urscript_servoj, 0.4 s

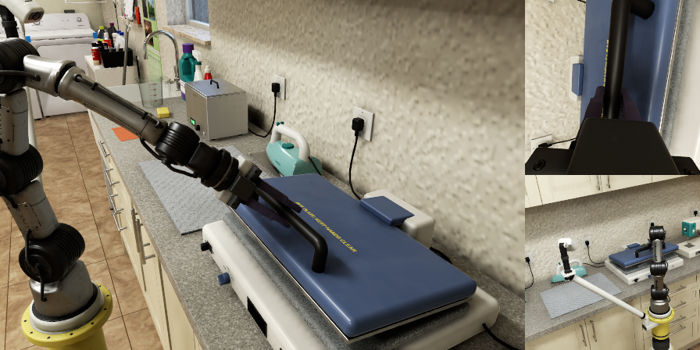R joints 35 -13 19 113 53 16 16, 401 -222 1115, 74 -26 -62, -64 0 -77, 22. Camera 59 -778 1509, 41 80 -43, 89 -46 0
servoj([0.6183, -0.2199, 0.3285, 1.9786, 0.9235, 0.2738, 0.2765])
rq_move(185)

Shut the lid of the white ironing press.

servoj([0.6300, -0.3193, 0.5633, 1.9226, 1.1648, 0.2459, 0.0193])
rq_move(211)
